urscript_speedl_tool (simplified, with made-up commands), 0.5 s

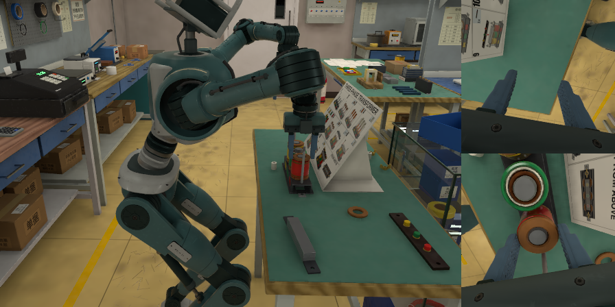R 208 422 1044, 1 100 0, 100 -1 -3, 51. L 192 327 1361, 0 100 0, -100 0 2, 55. Base. Camera 525, 0 37 93, 100 0 0

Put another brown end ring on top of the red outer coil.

right: speedl(in_tool([0.000, 0.000, 0.000, 0.00, 0.00, 0.00]), a=5)
right: rq_move(98)
left: speedl(in_tool([0.000, 0.000, 0.000, 0.00, 0.00, 0.00]), a=5)
left: rq_move(129)
set_base([0.000, 0.000, 0.000])
